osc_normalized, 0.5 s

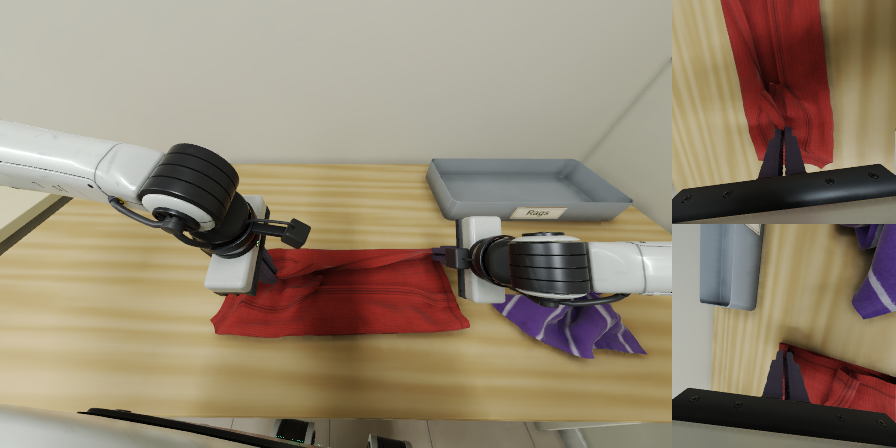R 485 -168 42, 63 9 -77, -76 -11 -63, 5. L 360 171 75, 25 3 -97, -96 -14 -26, 5. Base. Head 9 46. Camera 150 12 450, 69 10 -72, 15 -99 0

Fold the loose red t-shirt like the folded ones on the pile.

[-0.039, -0.003, -0.064, 0.024, -0.138, 0.001, 0.91, -0.089, -0.013, -0.176, 0.000, 0.000, 0.000, 0.90, 0.000, 0.000, 0.000, 0.000, 0.000]
